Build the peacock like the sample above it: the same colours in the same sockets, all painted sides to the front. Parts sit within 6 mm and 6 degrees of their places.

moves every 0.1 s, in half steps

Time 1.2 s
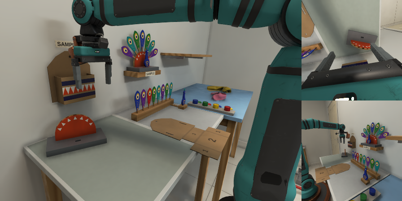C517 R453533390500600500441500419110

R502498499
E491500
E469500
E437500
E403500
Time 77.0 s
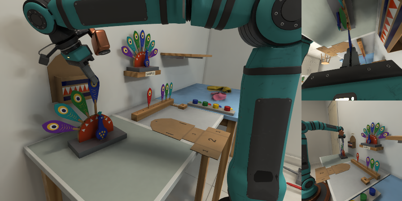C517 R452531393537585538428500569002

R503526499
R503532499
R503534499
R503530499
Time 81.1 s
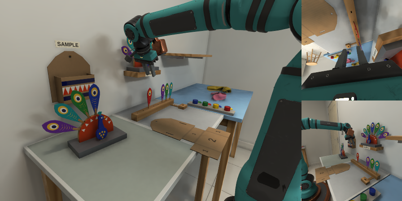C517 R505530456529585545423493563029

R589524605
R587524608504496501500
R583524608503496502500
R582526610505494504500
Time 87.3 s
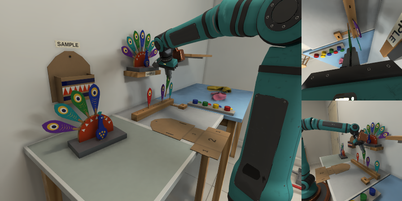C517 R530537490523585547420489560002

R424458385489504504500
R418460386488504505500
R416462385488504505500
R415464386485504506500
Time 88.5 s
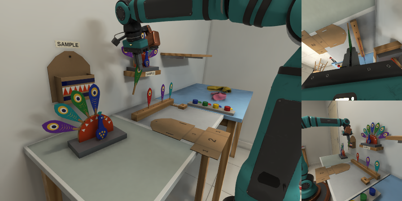C517 R490521437518595526426496567002

R410484386486504504500
R411494388488504505500
R416510394489502504500
R423528405491502505500
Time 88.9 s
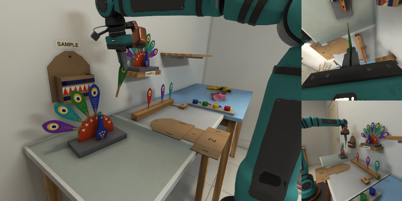C517 R473520416517597519427499569002

R439542423492502504500
R452548442
R468548463496502502500
R478546476
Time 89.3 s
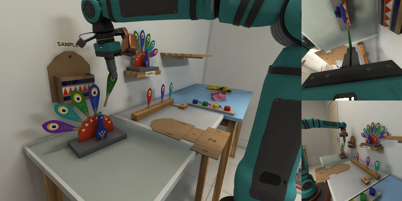C517 R466527407516597516428500569002

R489530488
R497514495
hold
hold
hold
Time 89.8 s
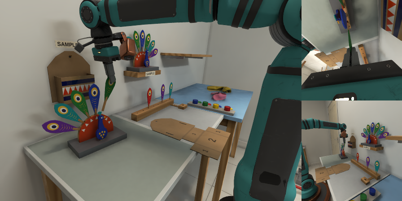C517 R464531406515598515428500569002

hold
hold
R504500501
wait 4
R500504497
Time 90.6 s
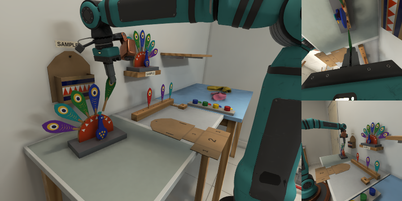C517 R465532406515598515428500569002

R498510496
R497516495
R498518493
R496520492
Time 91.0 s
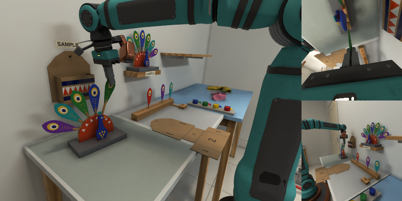C517 R464534406515598515428500569002

R495524491
R492530491
R493532489
R495530491
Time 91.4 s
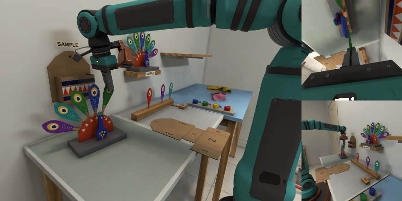C517 R463540404516598515428500569002

R496524492
hold
hold
R501500498
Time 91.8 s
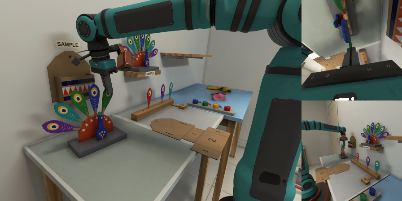C517 R462542403515598516428500569002

hold
hold
hold
hold
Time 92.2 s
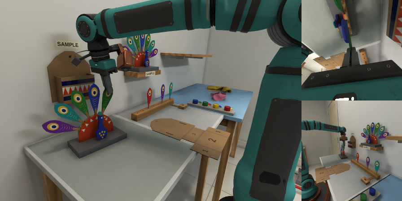C517 R462542403515598516428500569002

hold
hold
hold
hold
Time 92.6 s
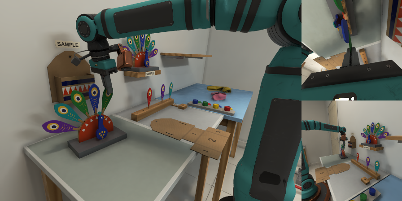C517 R462542403515598516428500569002

hold
R501500498500500500527
hold
hold
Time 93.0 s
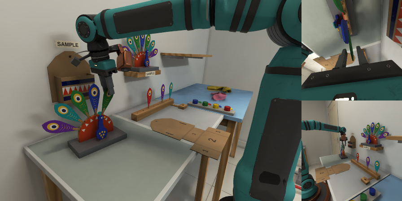C517 R462542403516598516428500569029

hold
hold
hold
hold
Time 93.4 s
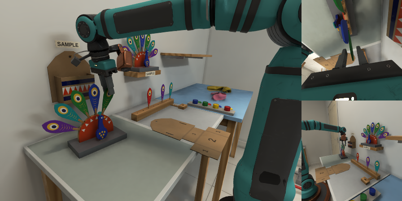C517 R462542403516598516428500569029

R508478506
R514458512
R522436521
R528430529
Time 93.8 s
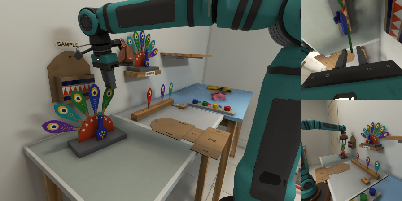C517 R464536406515598516428500569029

R543434549503498500500
R557446569506498499500
R574466589507498498500
R585484601508498496500
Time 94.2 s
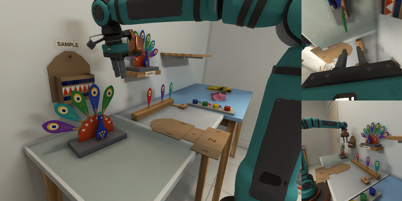C517 R473528417515597518427499569029

R592500609510498495500
R593508613511496496500
R594512612512496495500
R594514612512496495500
